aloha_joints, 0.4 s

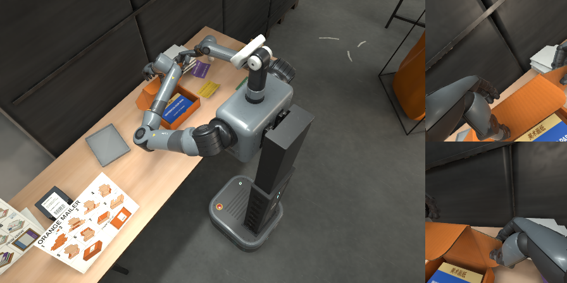R joints 25 40 -20 96 66 -53 38, 650 -147 1071, -6 71 -70, 100 4 -5, 0, tips 17 40 123, 24 53 125, 6 54 124, -13 53 120. L joints 57 35 -54 103 30 -87 69, 632 30 1149, 5 0 -100, -100 -3 -5, 58, tips 17 -5 124, 26 -79 125, 6 -80 125, -15 -79 121. Torso joints 807. Base. Camera -306 580 2237, 37 -36 -86, -74 -67 -4
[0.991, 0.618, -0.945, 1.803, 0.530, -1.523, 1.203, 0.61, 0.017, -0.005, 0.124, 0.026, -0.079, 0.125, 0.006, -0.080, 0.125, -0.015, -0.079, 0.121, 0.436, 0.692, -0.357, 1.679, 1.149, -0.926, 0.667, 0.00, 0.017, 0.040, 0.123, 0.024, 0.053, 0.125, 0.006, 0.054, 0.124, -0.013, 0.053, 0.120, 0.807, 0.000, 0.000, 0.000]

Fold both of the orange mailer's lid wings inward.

[0.879, 0.757, -0.730, 1.921, 0.680, -1.451, 1.149, 0.53, 0.017, -0.013, 0.124, 0.026, -0.079, 0.124, 0.006, -0.080, 0.125, -0.015, -0.080, 0.121, 0.436, 0.692, -0.358, 1.680, 1.148, -0.927, 0.669, 0.00, 0.021, 0.067, 0.109, 0.022, 0.035, 0.116, 0.006, 0.050, 0.123, -0.013, 0.048, 0.118, 0.807, 0.000, 0.000, 0.000]
